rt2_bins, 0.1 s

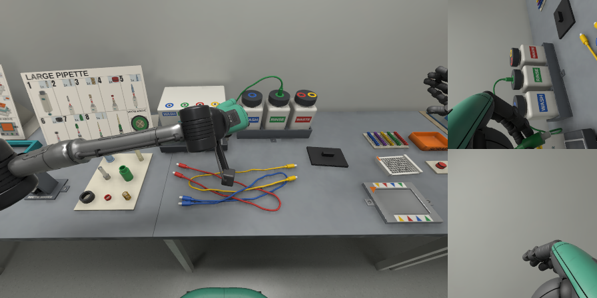R 470 -452 365, 50 86 8, 82 -50 29, 96, tips 15 -12 123, 21 106 124, 4 106 125, -13 107 122, -28 104 102. L 502 -2 231, 64 27 -72, -47 88 -10, 8, tips 15 -34 124, 23 -58 126, 7 -57 125, -10 -43 56, -22 -42 51. Base. Head 0 43. Camera 110 2 565, 68 0 -73, 0 -100 0

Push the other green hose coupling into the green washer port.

0 128 128 128 128 128 128 0 128 128 128 128 128 128 128 128 128 128 128 128 128 128 128 128 128 128 128 128 128 255 128 128 128 128 128 128 128 128 128 128 128 128 128 128 128 130 144 128 128 128
